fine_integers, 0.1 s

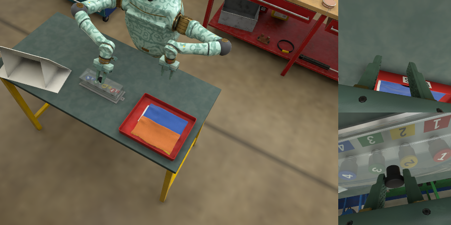R 611 -57 944, 50 -1 -86, 2 100 0, 29. L 398 281 978, 15 -1 -99, 0 100 -1, 44. Base. Camera 1377 665 2271, -49 -16 -85, -45 89 9
61111,-5663,94392,224,26135,-52,2900,39769,28145,97771,13,29895,-152,4419,0,0,0

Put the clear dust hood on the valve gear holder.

61067,-5653,94280,225,26128,-50,2307,39744,28131,97787,14,29892,-149,4419,7,-6,2
